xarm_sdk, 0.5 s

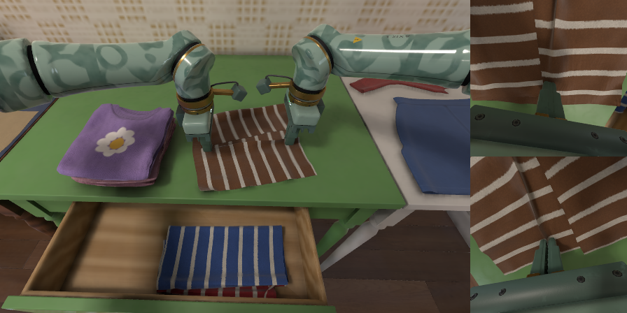R 602 -134 814, 0 5 -100, 100 0 0, 2. L 577 67 815, 1 -6 -100, -100 1 -1, 0. Base. Head 0 50. Camera 222 0 1199, 64 0 -77, 0 -100 0
right.set_servo_cartesian([601.9, -134.1, 813.9, 179.8, -2.7, 89.9])
right.set_gripper_position(16)
left.set_servo_cartesian([577.2, 67.1, 814.5, -179.5, -3.3, -90.4])
left.set_gripper_position(0)
base.move(0.0, 0.0, 0.0)
head.move(0.0, 50.0)

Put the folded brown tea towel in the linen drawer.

right.set_servo_cartesian([600.2, -134.2, 820.8, 179.9, -2.8, 89.8])
right.set_gripper_position(0)
left.set_servo_cartesian([576.5, 67.0, 823.0, -179.1, -3.3, -90.4])
left.set_gripper_position(70)
